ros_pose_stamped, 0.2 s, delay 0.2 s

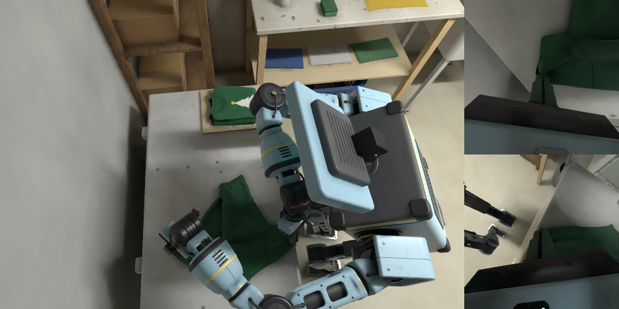R 302 159 885, -10 40 -91, 66 71 25, 4. L 699 202 896, 37 4 -93, -74 62 -27, 2. Base. Camera 467 416 1940, 4 -47 -88, -100 -4 -3
right_pose: {position: {x: 0.3015, y: 0.1588, z: 0.8852}, orientation: {x: -0.336, y: -0.918, z: -0.177, w: 0.117}}
right_gripper: {position: 0.0040}
left_pose: {position: {x: 0.6990, y: 0.2016, z: 0.8959}, orientation: {x: -0.434, y: 0.881, z: -0.064, w: 0.180}}
left_gripper: {position: 0.0025}
base: {forward: 0.0000, left: 0.0000, turn_left: 0.000}

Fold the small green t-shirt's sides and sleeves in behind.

right_gripper: {position: 0.0059}
left_pose: {position: {x: 0.7125, y: 0.2072, z: 0.8979}, orientation: {x: -0.430, y: 0.874, z: -0.075, w: 0.215}}
left_gripper: {position: 0.0019}
base: {forward: 0.0000, left: 0.0001, turn_left: 0.000}
